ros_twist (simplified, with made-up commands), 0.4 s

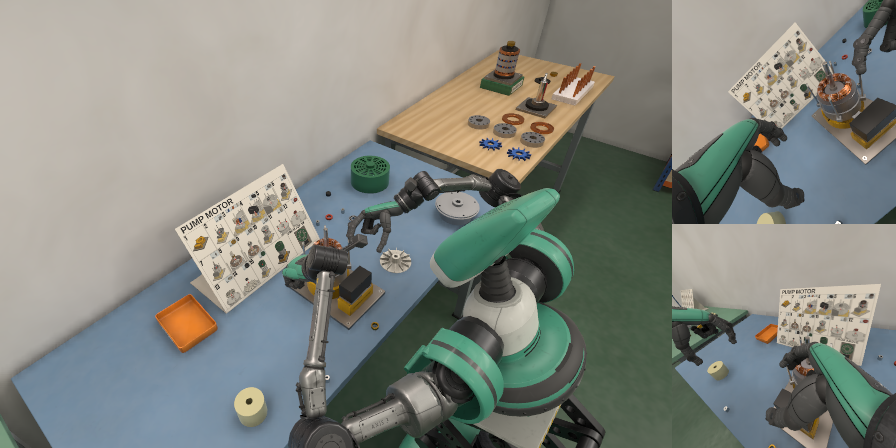R 463 29 256, -20 72 -66, 97 26 0, 66, tips 15 8 124, 24 86 125, 6 91 125, -10 41 66, -21 39 59. L 466 242 260, -1 -1 -100, -99 17 1, 75, tips 15 -2 124, 23 -92 125, 6 -91 125, -10 -41 66, -21 -39 59. Base. Camera -33 683 1056, 51 -55 -66, -75 -66 -3

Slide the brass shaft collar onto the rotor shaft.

right_twist: {linear: {x: -0.056, y: 0.038, z: -0.103}, angular: {x: -0.57, y: -0.21, z: 0.36}}
right_gripper: {position: 0.041}
right_thumb: {thumb_x: 0.000, thumb_y: 0.018, thumb_z: 0.000}
right_index: {index_x: 0.000, index_y: -0.016, index_z: 0.000}
right_middle: {middle_x: 0.000, middle_y: -0.028, middle_z: 0.000}
right_ring: {ring_x: 0.000, ring_y: 0.000, ring_z: 0.000}
right_little: {little_x: 0.000, little_y: 0.000, little_z: 0.000}
left_twist: {linear: {x: 0.000, y: 0.000, z: 0.000}, angular: {x: 0.00, y: 0.00, z: 0.00}}
left_gripper: {position: 0.075}
left_thumb: {thumb_x: 0.000, thumb_y: 0.000, thumb_z: 0.000}
left_index: {index_x: 0.000, index_y: 0.000, index_z: 0.000}
left_middle: {middle_x: 0.000, middle_y: 0.000, middle_z: 0.000}
left_ring: {ring_x: 0.000, ring_y: 0.000, ring_z: 0.000}
left_little: {little_x: 0.000, little_y: 0.000, little_z: 0.000}
cmd_vel: {linear: {x: 0.000, y: 0.000}, angular: {z: 0.000}}
